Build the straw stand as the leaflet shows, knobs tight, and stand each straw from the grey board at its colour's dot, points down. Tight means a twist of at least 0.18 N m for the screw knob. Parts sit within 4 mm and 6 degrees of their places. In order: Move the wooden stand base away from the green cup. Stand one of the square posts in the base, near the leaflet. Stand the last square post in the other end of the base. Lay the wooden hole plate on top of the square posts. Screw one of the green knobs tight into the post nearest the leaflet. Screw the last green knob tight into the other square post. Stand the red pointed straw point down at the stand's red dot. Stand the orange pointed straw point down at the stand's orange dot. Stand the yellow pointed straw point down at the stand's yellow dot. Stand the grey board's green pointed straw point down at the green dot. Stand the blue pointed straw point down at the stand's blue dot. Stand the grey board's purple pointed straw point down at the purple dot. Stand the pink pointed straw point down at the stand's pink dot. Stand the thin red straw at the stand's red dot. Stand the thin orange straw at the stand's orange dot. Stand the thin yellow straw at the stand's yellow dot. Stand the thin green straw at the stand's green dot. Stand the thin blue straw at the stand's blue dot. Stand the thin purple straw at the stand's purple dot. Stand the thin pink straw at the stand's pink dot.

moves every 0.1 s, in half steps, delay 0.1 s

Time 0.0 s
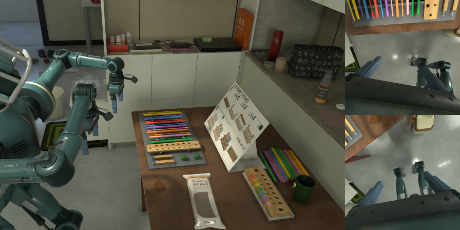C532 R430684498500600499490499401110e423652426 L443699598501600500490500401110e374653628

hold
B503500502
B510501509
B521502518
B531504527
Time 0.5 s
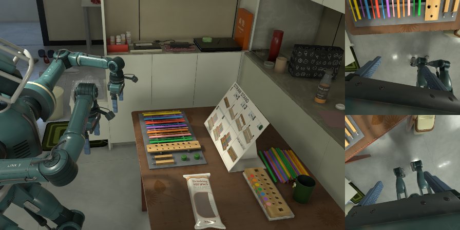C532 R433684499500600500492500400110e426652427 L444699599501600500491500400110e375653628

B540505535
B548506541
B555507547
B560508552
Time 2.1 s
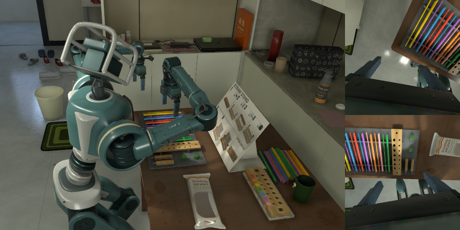C532 R506684567500600499544499410110e536652502 L463699659500600500544500410110e389653648

hold
hold
hold
hold
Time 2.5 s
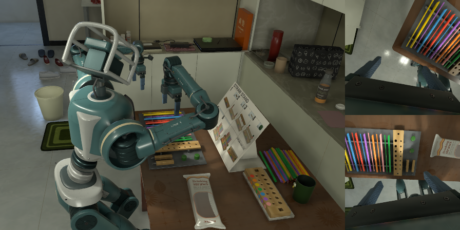C532 R506684568500600500545499411110e538652504 L463699659500600500544500410110e389653648

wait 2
R504500501500504500500
R517496502503516503500
R537492501506534505500
R561488498509552511500
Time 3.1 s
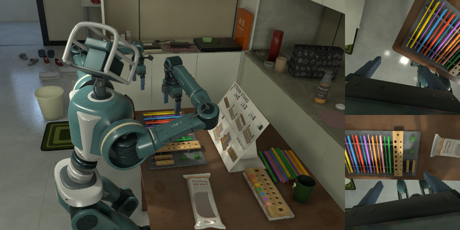C532 R507684569500600500540500408110e539652503 L463699659500600500544500410110e389653648

R583484494512570513500
R603480487514586515500
R622478477515600519500
R637478464516610525500e513504413
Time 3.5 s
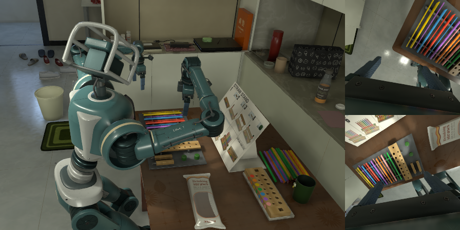C532 R525680567493599511489510401110e543654492 L463699659501600500544500410110e389653648

R650478446519618527500
R652478429520618529500
R649480413520616531500
R643482400519614533500
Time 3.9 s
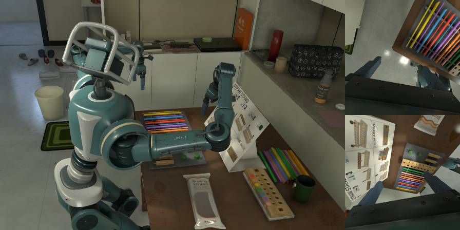C532 R561675554492593535410508458110e545657467 L463699659501600500544500410110e389653648

R630486393519604530500
R613490391519594527500e483506423
R590494398517578523500e480504432
R569496414515562519500
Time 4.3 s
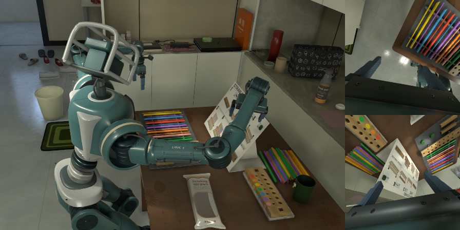C532 R586672534502587549404489524110e542658454 L463699659501600500544500410110e389653648

R547498438511544515500
R528498463506526508500
R510498485503510503500
R501500496500502500500
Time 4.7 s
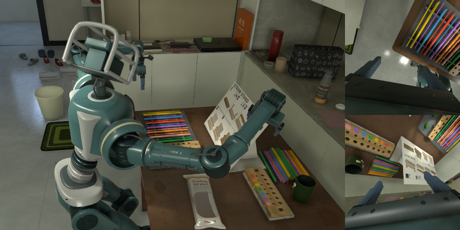C532 R597671520510584554420475555110e540659446 L463699659500600500545500410110e389653648

hold
hold
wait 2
R499500501
hold
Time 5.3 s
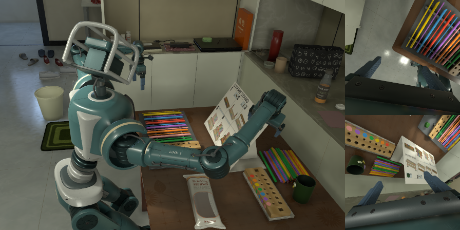C532 R597671519511584554421475555110e539659446 L463699659500600500544500410110e389653648

hold
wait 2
R501506501500504503500
R503514503499512510500
R506524502497520516500
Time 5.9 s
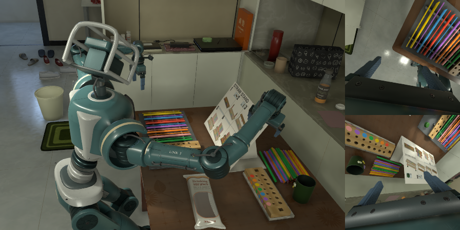C532 R597672519511584554422473557110e540660446 L463699659500600500544500410110e389653648

R507534504494526522500e502496510
R510544504495534527500e505498515
R513552503493542532500e505500518
R513560501491550535500e505500518
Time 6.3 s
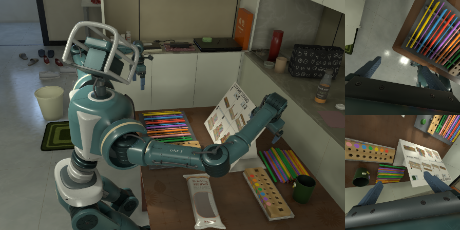C532 R599679520507587549439465571110e541659448 L463699659501600500544500410110e389653648

R514562499488558535500e507498522
R515566495485562535500e506502524
R515570489484568534500e509502526
R515570484482572532500e507502525
